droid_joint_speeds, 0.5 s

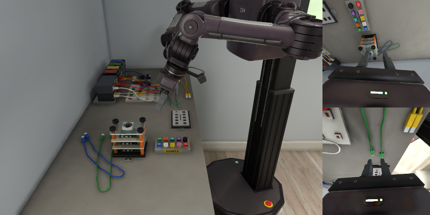R joints 81 63 -111 117 -48 -4 54, 384 -166 69, 4 37 -93, -99 11 0, 25. L joints 92 66 -86 100 -73 -1 97, 554 294 249, 34 -17 -93, 47 88 1, 40. Torso joints 778. Base. Camera 712 1038 640, -18 -86 -47, -97 22 -3

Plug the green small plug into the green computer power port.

[-0.05, -0.02, 0.00, -0.11, 0.03, 0.00, -0.04, 0.78, 0.00, 0.00, 0.00, 0.01, 0.00, 0.00, 0.00, 0.63, 0.000, 0.000, 0.000, 0.000]
